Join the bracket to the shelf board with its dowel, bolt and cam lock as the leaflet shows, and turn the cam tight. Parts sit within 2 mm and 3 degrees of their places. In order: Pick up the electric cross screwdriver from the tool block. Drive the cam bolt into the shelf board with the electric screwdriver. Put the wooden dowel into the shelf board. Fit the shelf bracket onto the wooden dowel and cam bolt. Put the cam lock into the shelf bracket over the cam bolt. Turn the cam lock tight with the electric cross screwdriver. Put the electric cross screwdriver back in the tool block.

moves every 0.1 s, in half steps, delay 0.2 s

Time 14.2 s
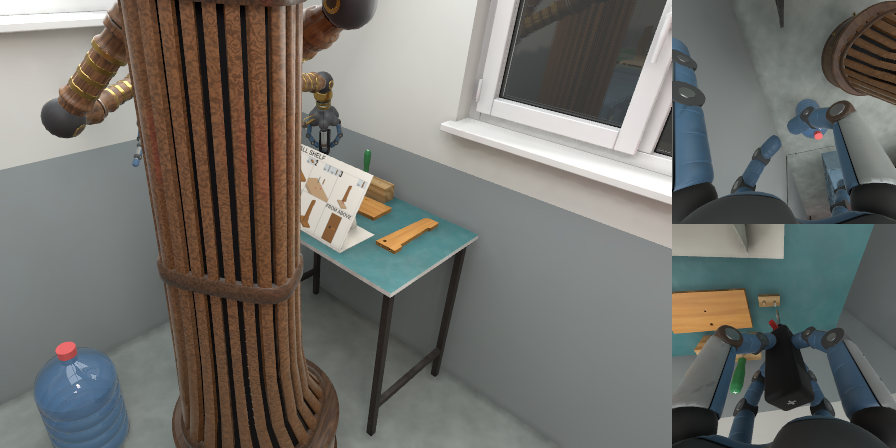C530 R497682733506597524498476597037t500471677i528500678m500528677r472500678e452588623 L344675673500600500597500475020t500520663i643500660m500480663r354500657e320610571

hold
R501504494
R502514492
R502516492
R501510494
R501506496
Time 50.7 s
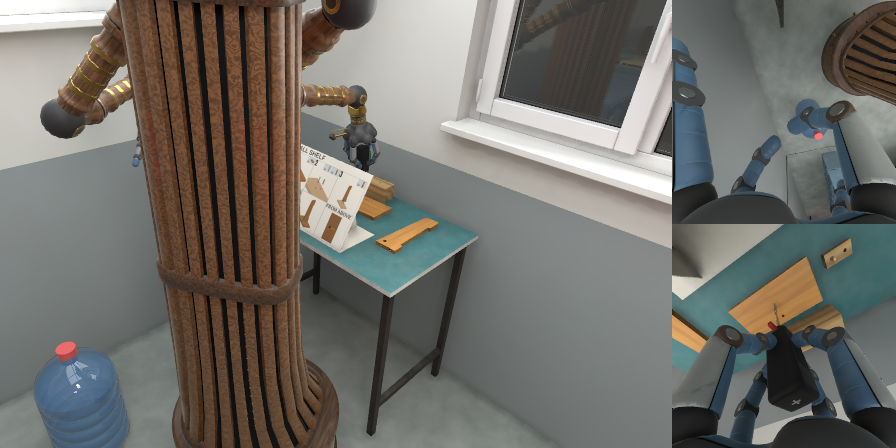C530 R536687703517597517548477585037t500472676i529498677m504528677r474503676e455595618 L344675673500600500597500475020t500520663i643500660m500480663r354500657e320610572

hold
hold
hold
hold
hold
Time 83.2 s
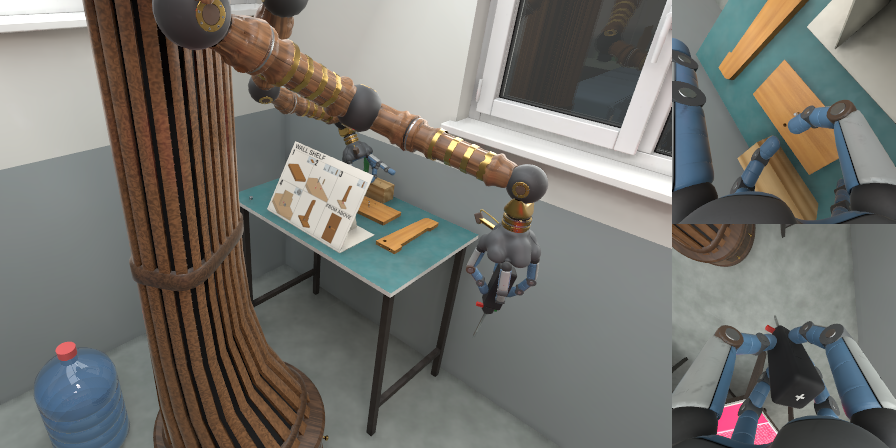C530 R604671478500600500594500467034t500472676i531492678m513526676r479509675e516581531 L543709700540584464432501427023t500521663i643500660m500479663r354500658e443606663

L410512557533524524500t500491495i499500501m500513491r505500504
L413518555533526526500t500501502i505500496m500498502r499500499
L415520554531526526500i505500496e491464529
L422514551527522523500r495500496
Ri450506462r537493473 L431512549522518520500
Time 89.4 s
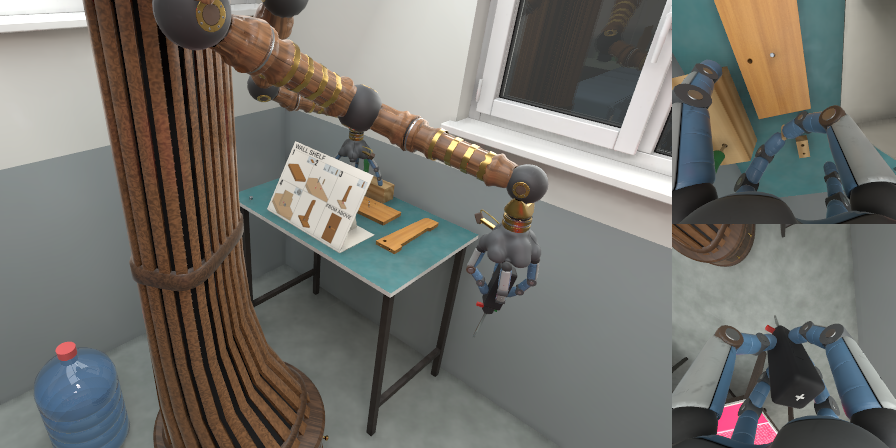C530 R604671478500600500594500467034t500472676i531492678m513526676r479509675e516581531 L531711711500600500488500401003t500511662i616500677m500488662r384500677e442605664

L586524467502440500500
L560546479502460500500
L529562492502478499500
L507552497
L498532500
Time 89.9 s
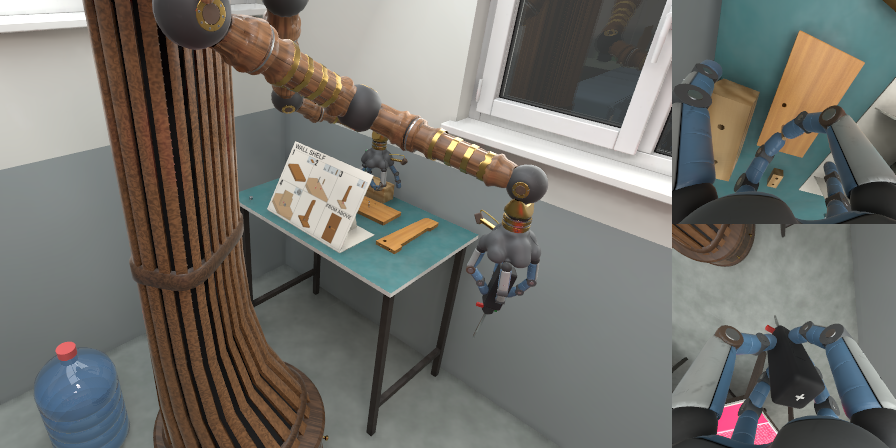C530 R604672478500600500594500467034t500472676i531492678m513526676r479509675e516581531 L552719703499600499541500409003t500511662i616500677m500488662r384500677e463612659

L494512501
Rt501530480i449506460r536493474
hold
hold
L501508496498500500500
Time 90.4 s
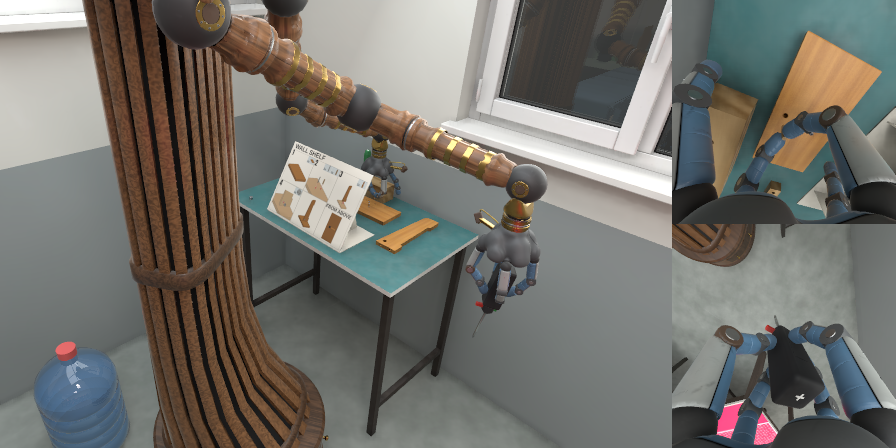C530 R604671478500600500594500467034t500472676i531492678m513526676r478509675e516581531 L552725703500600500543500410003t500511662i616500677m500488662r384500677e467614657

L503516495
L506516493498500500500
L503514495499500498500
L501510496499500498500
L497508497
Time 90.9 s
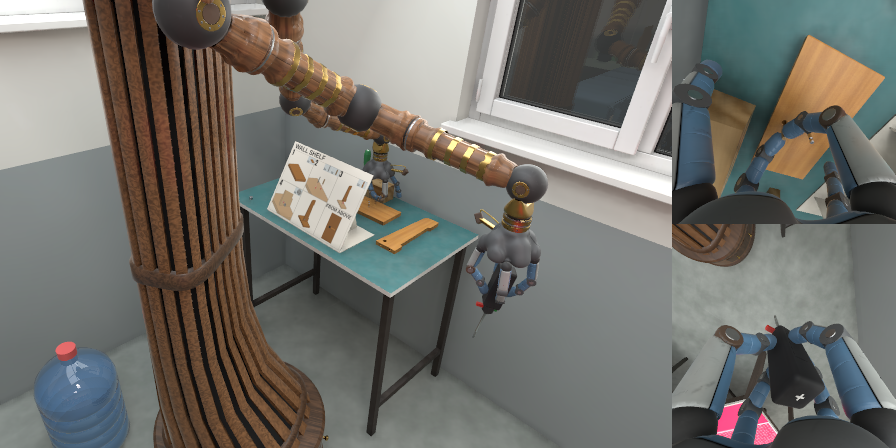C530 R604671478500600500594500467034t500472676i531492678m513526676r478509675e516581531 L554729702500600498543499410003t500511662i616500677m500488662r384500677e470614657

L496506499
L496506499
L499504498
Lt500496497m500506497
hold
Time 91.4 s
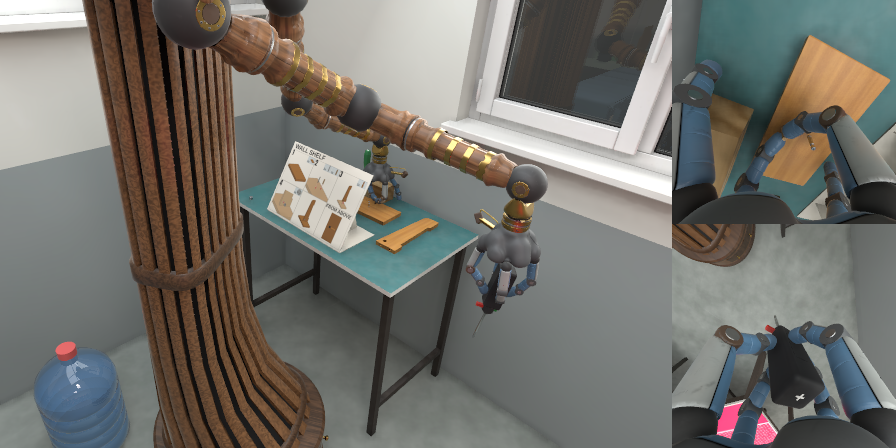C530 R604671478500600500594500467034t500472676i531492678m513526676r478509675e516581531 L554731702501600498543498410003t500511662i616500677m500489662r384500677e472614657

hold
L496504499t500491493i505500498m500514490r496500498
L496508499t500484486i506500497m500524479r494500497
L499512498t500480482i503500499m500529472r497500499
L499516498t500480482i499500500r501500500
L497516497i497500502r504500502
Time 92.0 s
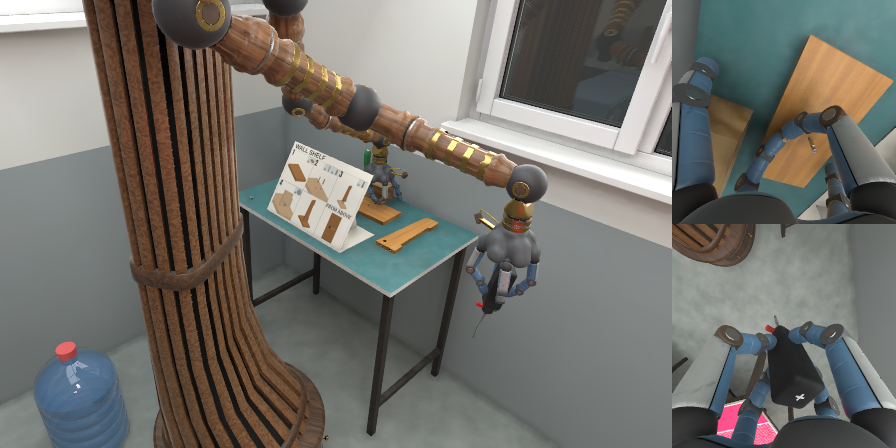C530 R604671478500600500594500467034t500472676i531492678m513526676r478509675e516581531 L554732702501600498543498410002t500510661i620500675m500489661r380500675e472614657

L497518497i497500502
L497520497i498500501r502500501
L497520497i498500501m500530471
L497520497
L497522497
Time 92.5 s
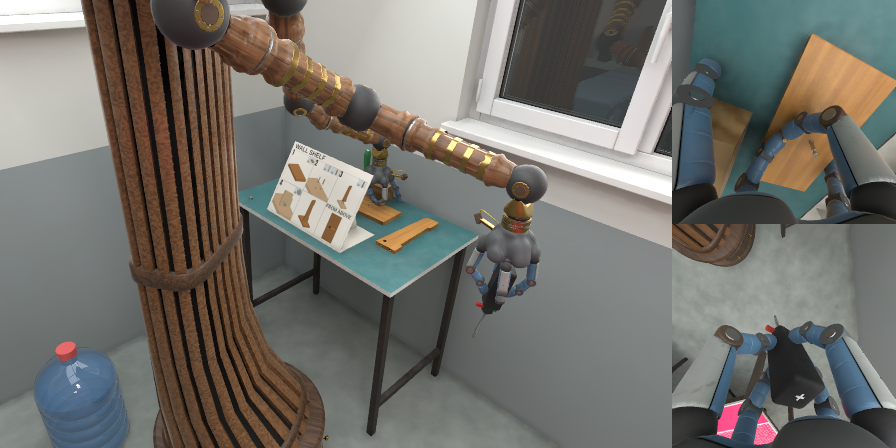C530 R604671477500600500594500467034t500472676i531492678m513526676r478509675e516581531 L554734702501600498543498410002t500510661i617500677m500489661r383500677e474614657

L497524497
hold
hold
L497522497
Lm501529474
hold
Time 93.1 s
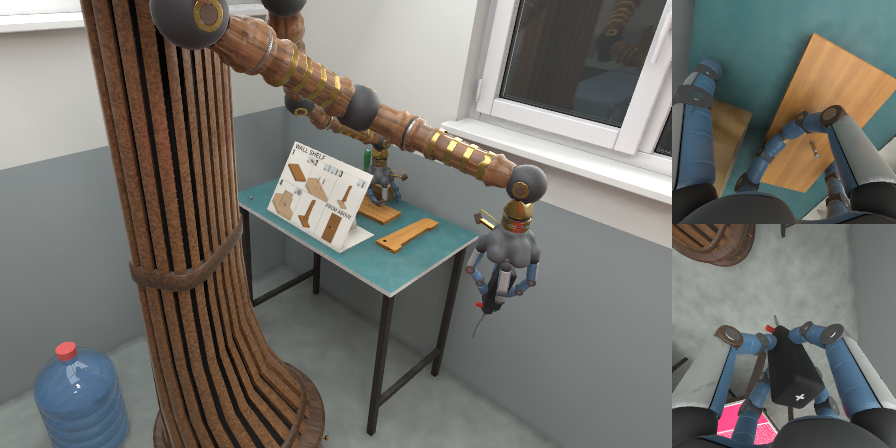C530 R604671477500600500594500467034t500472676i531492678m513526676r478509675e516581531 L554734702501600498543498410002t500511661i616500677m499489659r383500676e475614657

hold
L498492500t500489492m500516488
L497482497t500500501m500501500r501500500
L497466497t500502499m500500499r501500500
L497448497t500502499m500499499r499500500
L496446499t500503499m500498499r499500500
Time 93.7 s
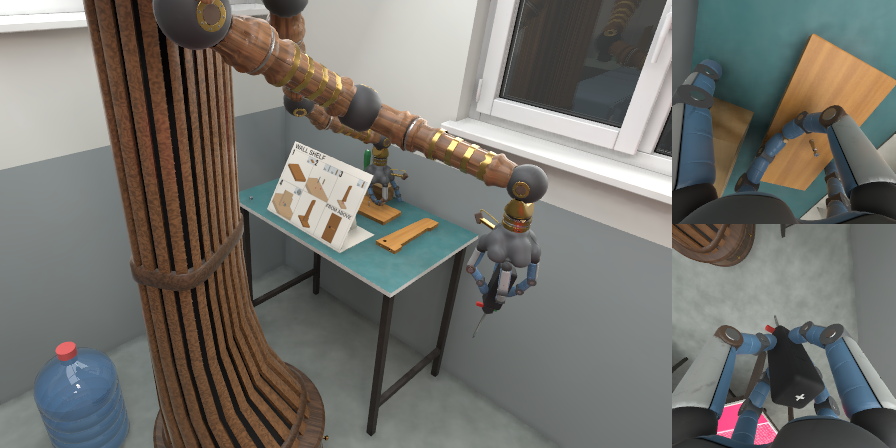C530 R604671478500600500594500467034t500472676i531492678m513526676r478509675e516581531 L554733703500600498543498410003t500512662i616500677m499489661r384500676e473614657

L496460499t500508501i514500493m500491501r487500494
L496480499t500511502i519500489m500488502r481500489
Li522500486m500489502r478500486
Lt500505501i517500488
Li512500491m501497501r490500492
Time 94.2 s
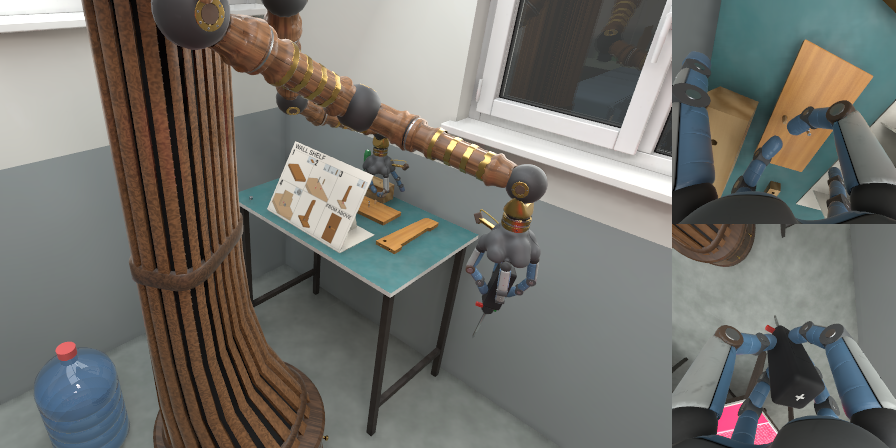C530 R604671477500600500594500467034t500472676i531492678m513526676r478509675e516581531 L554723702501600498543498410021t500522662i630500670m499480661r369500669e467613658

L495496497r494500495
L483494486i503500497r496500496
L473488475
L477470476i502500498r499500499
L486454480i504500496
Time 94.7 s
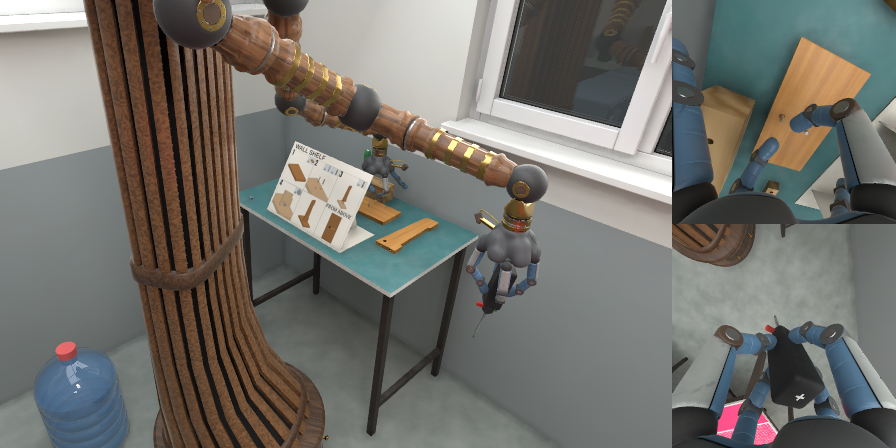C530 R604671478500600500594500467034t500472676i531492678m513526676r478509675e516581531 L552723701501600498543498410029t500525663i644500660m500476662r355500659e466614657

L491456488
L492468490
L495482495
L497494497
hold
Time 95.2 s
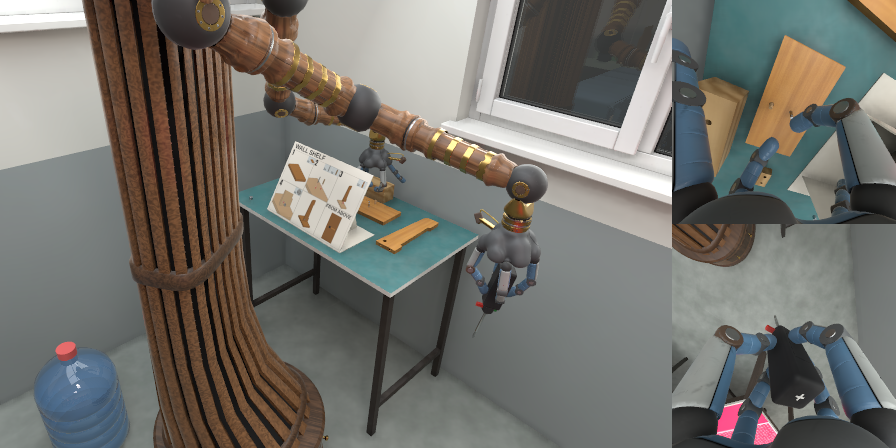C530 R604671478500600500594500467034t500472676i531492678m513526676r478509675e516581531 L549713697501600498543498410029t500525663i643500660m500476662r354500658e457615655

hold
Lt500501501m500499501
Lt500511508m500489508
Lt500533517m500463519
Lt500559518m500435518
Rt501530480i449506459m488459473r535493475 Lt500566508m500434508
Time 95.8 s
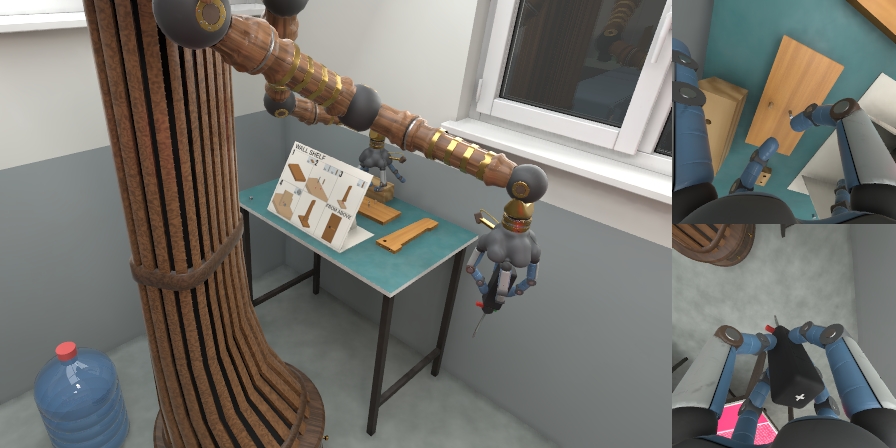C530 R604671478500600500594500467034t500472676i531492678m513526676r478509675e516581531 L549713697501600498543498410034t500527665i643500660m500474665r354500658e457615655

Lt500550499m500448498
Lt500528496
hold
hold
Lt500502499
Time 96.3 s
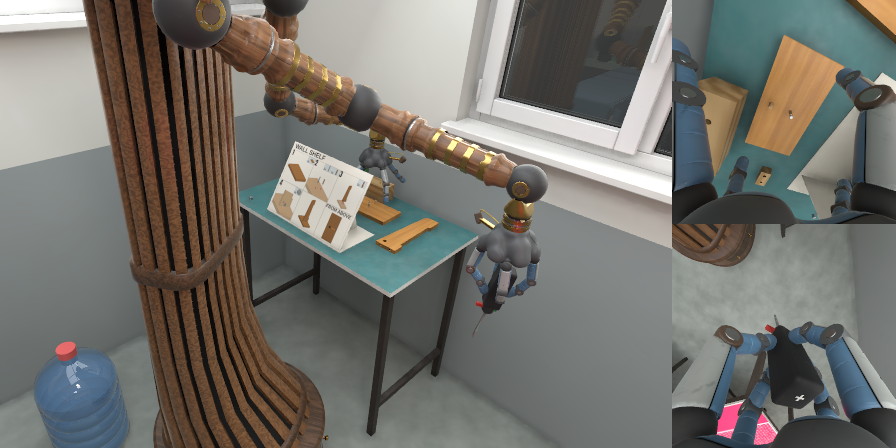C530 R604671478500600500594500467035t500472676i530492678m512527676r478508675e516581531 L549713697501600498543498410193t500606680i643500660m500393680r354500658e457615655

L503494497500504500500t500486500i503500497m500505500
L516488492500514500500t500485500m500510500
L531480483500530500500m500511500
L541476475500546500500t500494499m500510499
L546476472500558498500t500496499m500510499
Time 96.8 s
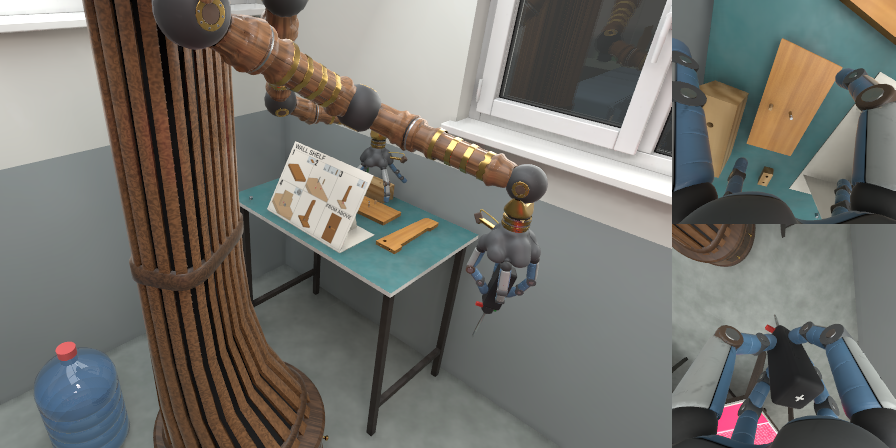C530 R604671478500600500594500467035t500472676i530492678m512527676r478508675e516581531 L551712696500600498539498408183t500599679i642500661m500396680r354500658e458614656

L544480469500564498500t500496500m500510500
L538482468500566498500t500495500m500511500
L535488467500566498500t500493500m500512500
L530492468500566498500t500492500m500511500
L528494468500566498500t500492500m500512500
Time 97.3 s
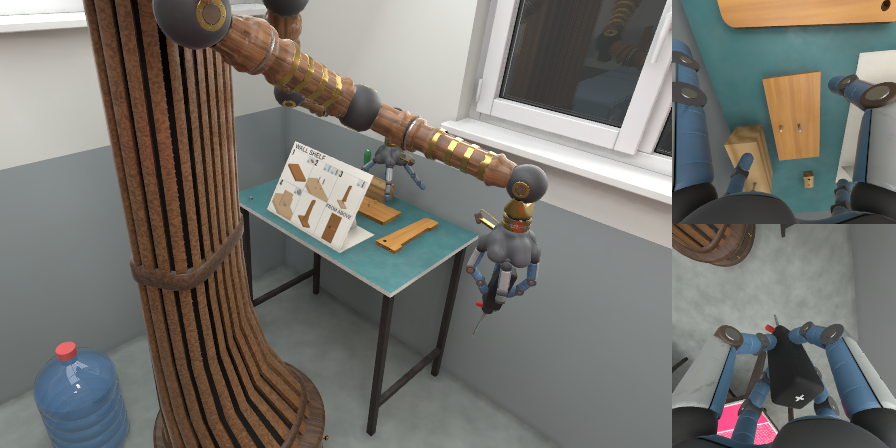C530 R604671478500600500594500467035t500472676i530492678m512527676r478508675e516581531 L563707689500600498484498401159t500591679i642500661m500412679r354500658e465608664

Rt501530480i449505459m490459472r536494474 L526496467499566498500t500493500m500512500
L524496467500566500500t500493500m500512500
L524500467500566500500t500493500m500512500
L524500467499566498500t500492500m500512500
L522500466499566498500t500492500m500512500
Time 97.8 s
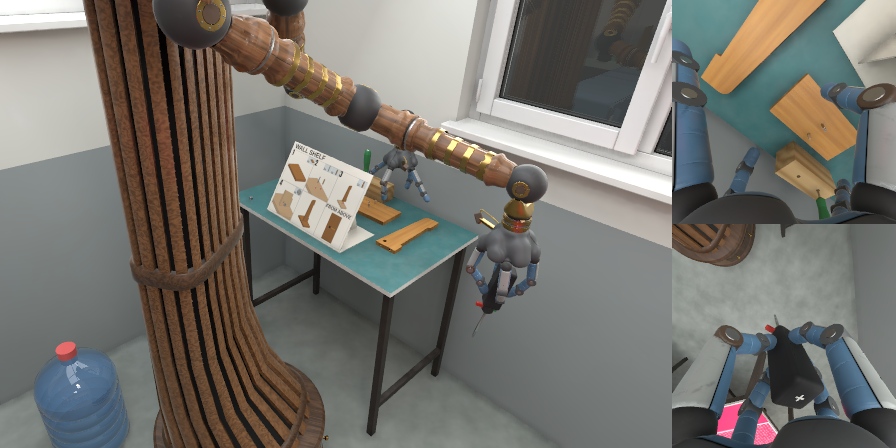C530 R604671478500600500594500467035t500472676i530492678m512527676r478509675e516581531 L572707680500600499427499431128t500579679i642500661m500430679r354500658e473602670

L523500464500566500500t500489500m500512500e545474517
L527500465500566498500t500488500m500511500
L527500465500566498500t500488500m500506500
L529500466500564500500t500488500m500504500e546492497
L532500462500564500500t500488500e545506484
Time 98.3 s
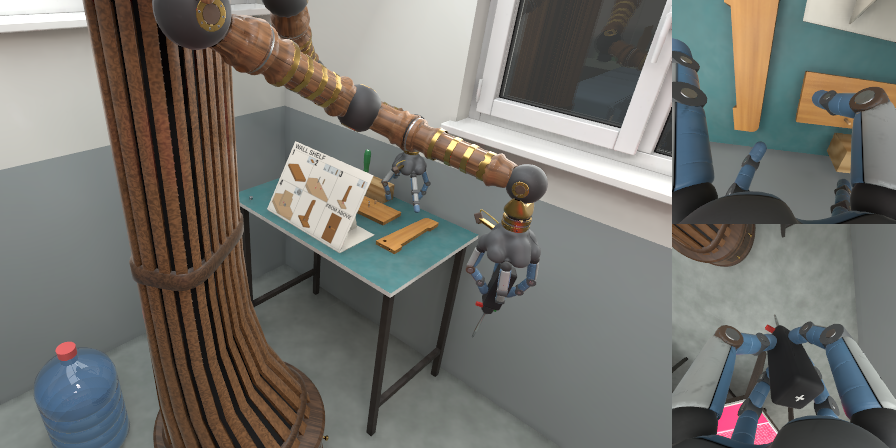C530 R604671478500600500594500467035t500472676i530492678m512527676r478509675e516581531 L579708671500600499401500490096t500564679i642500661m500448679r354500658e483595675

L533502463500566500500t500494499i503500497m500512497r502500501e547504482
L537508464500564500500t500499500i504500496m500501500r500499500e549512475
L535522467500556498500t500498499i504500496m500503499r499500499e548516472
L522540476500546498500t500498500i503500497m500495501e545512474
L509544490500532498500t500498501
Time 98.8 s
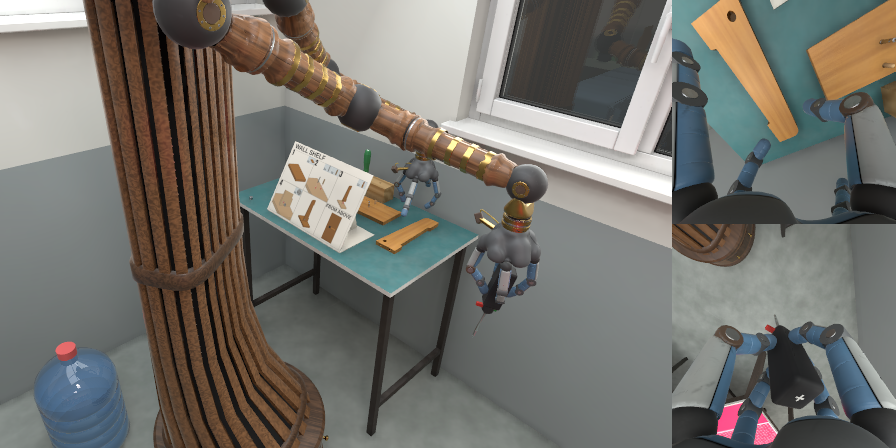C530 R604671478500600500594500467035t500472676i530492678m512527676r478509675e516581531 L589709661499600500414500551073t500550678i641500662m500457678r356500659e494595672

L499534496500514498500t500499501i503500497
L497520497i503500497
L496506499i506500494
hold
hold
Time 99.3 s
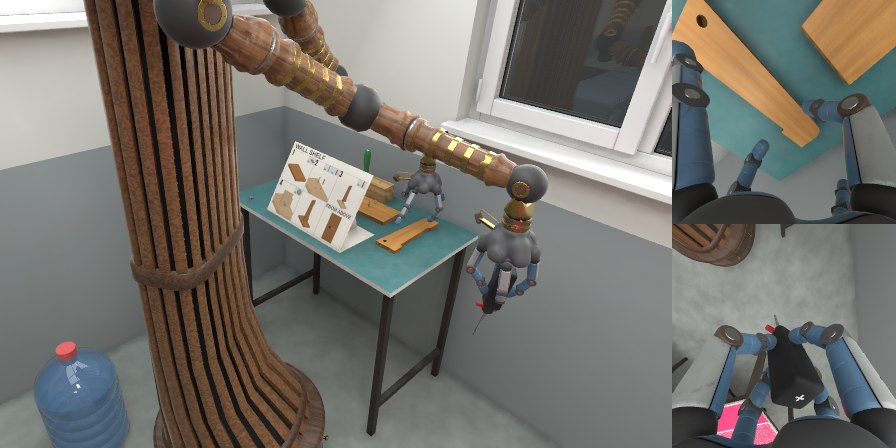C530 R604671478500600500594500467035t500472676i530492678m512527676r478509675e516581531 L592719658500600500430500571076t500548679i639500664m500453679r354500657e501598667

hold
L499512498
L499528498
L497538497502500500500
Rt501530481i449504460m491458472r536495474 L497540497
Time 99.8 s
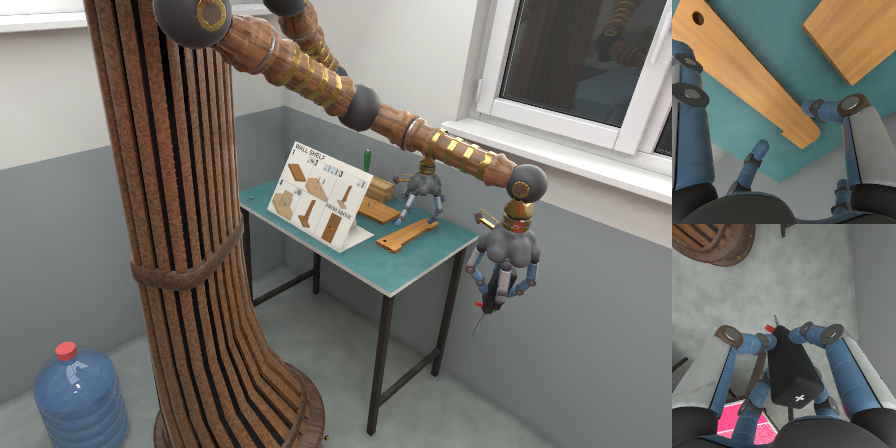C530 R604671478500600500594500467035t500472676i530492678m512527676r478509675e516581531 L592722658500600500429500571076t500548679i640500663m500453679r354500657e501599666

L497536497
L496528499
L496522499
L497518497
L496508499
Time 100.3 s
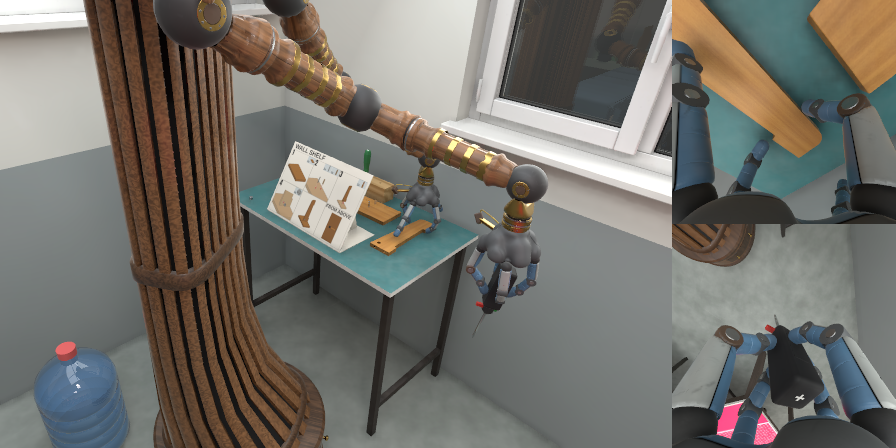C530 R604671478500600500594500467035t500472676i530492678m512526676r478509675e516581531 L592732658499600500429499571076t500548679i640500663m500453679r354500657e505602661

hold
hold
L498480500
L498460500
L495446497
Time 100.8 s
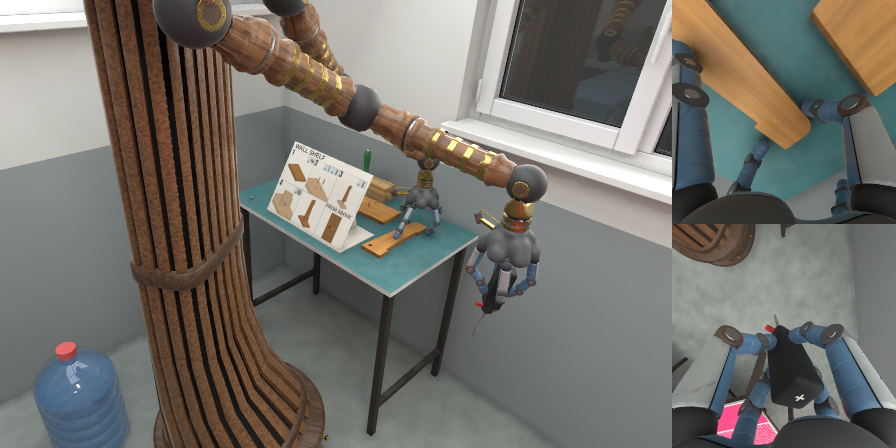C530 R604671478500600500594500467035t500472676i530492678m512526676r478509675e516581531 L592734657500600500429500571076t500548679i640500663m500452678r354500657e506603659

L488444489
L476458478
L463472465
L463460456500502502500
L468446462
